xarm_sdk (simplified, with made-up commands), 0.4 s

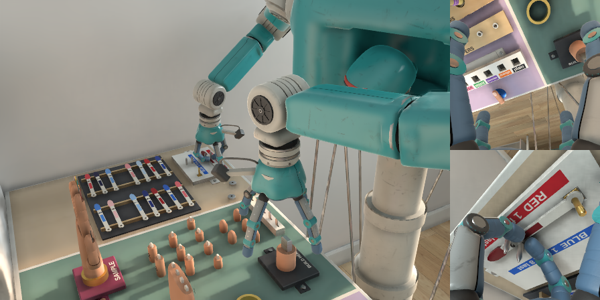R 23 -547 12, -4 -10 -99, 94 -35 0, 5, tips 0 -10 111, 88 0 115, 0 9 112, -86 0 116. L 350 -46 211, 0 0 -100, 0 -100 0, 126, tips 0 73 123, 73 0 123, 0 -73 123, -73 0 123. Base. Camera 817 310 666, -62 -62 -47, -69 72 -4
right.set_servo_cartesian([22.7, -547.1, 12.0, -179.9, 6.0, 69.8])
right.set_gripper_position(37)
right.move_thumb(0.0, -9.8, 111.4)
right.move_index(88.3, 0.0, 114.9)
right.move_middle(0.0, 9.0, 112.0)
right.move_ring(-86.1, 0.0, 115.7)
left.set_servo_cartesian([349.5, -46.0, 211.0, -180.0, 0.1, 0.0])
left.set_gripper_position(850)
left.move_thumb(0.0, 72.7, 123.1)
left.move_index(72.8, 0.0, 123.1)
left.move_middle(0.0, -72.8, 123.1)
left.move_ring(-72.8, 0.0, 123.1)
base.move(0.0, 0.0, 0.0)

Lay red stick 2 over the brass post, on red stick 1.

right.set_servo_cartesian([22.7, -547.2, 11.9, -179.9, 6.1, 69.8])
right.set_gripper_position(97)
right.move_thumb(0.0, -13.8, 111.4)
right.move_index(87.3, 0.0, 115.0)
right.move_middle(0.0, 14.0, 112.0)
right.move_ring(-87.1, 0.0, 115.4)
